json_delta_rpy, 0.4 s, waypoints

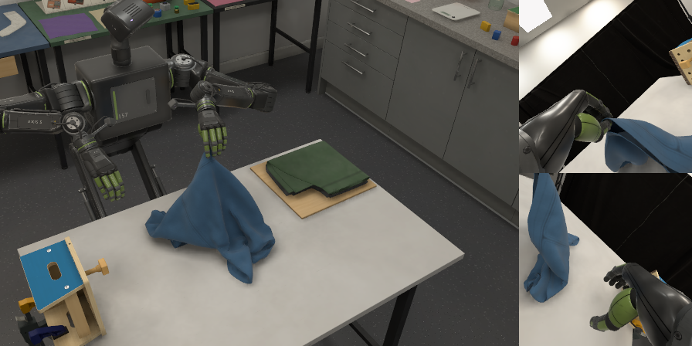R 422 -224 204, 18 4 -98, 97 18 18, 73, tips 15 3 125, 21 91 125, 4 90 125, -13 91 122, -27 90 109. L 504 67 286, 56 -19 -81, -76 28 -59, 0, tips 17 -48 121, 23 -60 126, 4 -55 124, -12 -52 122, -27 -54 109. Base. Camera 1728 -628 1315, -64 46 -62, 56 83 5

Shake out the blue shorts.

{"right": {"position": {"x": -0.4, "y": -0.1, "z": 0.2}, "rotation": {"roll": 0.0, "pitch": -0.1, "yaw": 0.0}, "grip": 0.75, "thumb": {"thumb_x": 0.4, "thumb_y": 0.5, "thumb_z": 0.0}, "index": {"index_x": 0.0, "index_y": 0.3, "index_z": 0.0}, "middle": {"middle_x": 0.0, "middle_y": -0.7, "middle_z": 0.0}, "ring": {"ring_x": 0.1, "ring_y": -0.5, "ring_z": 0.0}, "little": {"little_x": -0.9, "little_y": 3.5, "little_z": -1.5}}, "left": {"position": {"x": 13.7, "y": 9.1, "z": 78.1}, "rotation": {"roll": 0.2, "pitch": 0.8, "yaw": 0.8}, "thumb": {"thumb_x": 1.7, "thumb_y": -20.1, "thumb_z": -11.1}, "index": {"index_x": -2.6, "index_y": 19.7, "index_z": -8.1}, "middle": {"middle_x": 0.5, "middle_y": 4.8, "middle_z": -2.5}, "ring": {"ring_x": 0.0, "ring_y": -0.6, "ring_z": 0.0}, "little": {"little_x": 0.2, "little_y": -0.9, "little_z": 0.0}}, "base": {"forward": 0.1, "left": 0.5, "turn_left": 0.0}}
